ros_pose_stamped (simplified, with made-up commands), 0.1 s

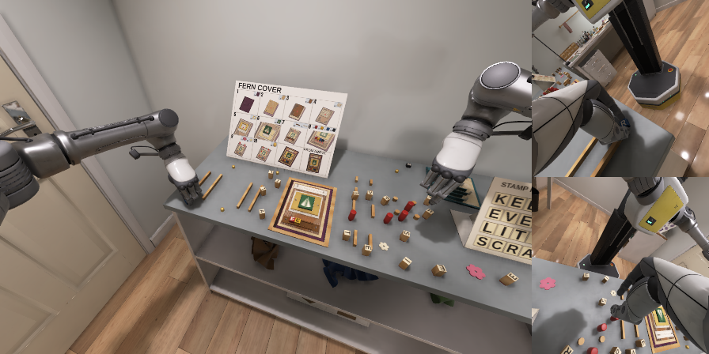R 494 -425 152, 0 0 -100, -70 71 0, 10, tips 16 32 134, 16 70 135, 7 47 81, -11 44 71. L 616 249 17, 0 0 -100, 73 68 0, 5, tips 16 -34 135, 17 -64 136, 7 -47 80, -11 -43 71. Base. Head -1 41. Camera 140 -2 533, 75 -1 -66, -1 -100 0
right_pose: {position: {x: 0.4945, y: -0.4248, z: 0.1522}, orientation: {x: -0.381, y: 0.925, z: 0.001, w: 0.000}}
right_gripper: {position: 0.0103}
right_thumb: {thumb_x: 0.0155, thumb_y: 0.0320, thumb_z: 0.1339}
right_index: {index_x: 0.0163, index_y: 0.0698, index_z: 0.1353}
right_middle: {middle_x: 0.0070, middle_y: 0.0472, middle_z: 0.0805}
right_ring: {ring_x: -0.0107, ring_y: 0.0437, ring_z: 0.0709}
left_pose: {position: {x: 0.6156, y: 0.2486, z: 0.0168}, orientation: {x: 0.399, y: 0.917, z: 0.001, w: 0.000}}
left_gripper: {position: 0.0053}
left_thumb: {thumb_x: 0.0158, thumb_y: -0.0340, thumb_z: 0.1348}
left_index: {index_x: 0.0169, index_y: -0.0642, index_z: 0.1360}
left_middle: {middle_x: 0.0068, middle_y: -0.0469, middle_z: 0.0801}
left_ring: {ring_x: -0.0107, ring_y: -0.0435, ring_z: 0.0709}
base: {forward: 0.0000, left: 0.0000, turn_left: 0.000}
head: {pan: -0.012, tilt: 0.722}

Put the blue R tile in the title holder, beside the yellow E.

right_pose: {position: {x: 0.4945, y: -0.4246, z: 0.1523}, orientation: {x: -0.381, y: 0.925, z: 0.000, w: 0.000}}
right_gripper: {position: 0.0102}
right_thumb: {thumb_x: 0.0157, thumb_y: 0.0318, thumb_z: 0.1339}
right_index: {index_x: 0.0167, index_y: 0.0690, index_z: 0.1353}
right_middle: {middle_x: 0.0068, middle_y: 0.0464, middle_z: 0.0802}
right_ring: {ring_x: -0.0106, ring_y: 0.0437, ring_z: 0.0710}
left_pose: {position: {x: 0.6157, y: 0.2487, z: 0.0165}, orientation: {x: 0.399, y: 0.917, z: 0.002, w: 0.000}}
left_gripper: {position: 0.0000}
left_thumb: {thumb_x: 0.0158, thumb_y: -0.0371, thumb_z: 0.1338}
left_index: {index_x: 0.0169, index_y: -0.0602, index_z: 0.1350}
left_middle: {middle_x: 0.0067, middle_y: -0.0469, middle_z: 0.0803}
left_ring: {ring_x: -0.0107, ring_y: -0.0440, ring_z: 0.0711}
base: {forward: 0.0000, left: 0.0001, turn_left: 0.000}
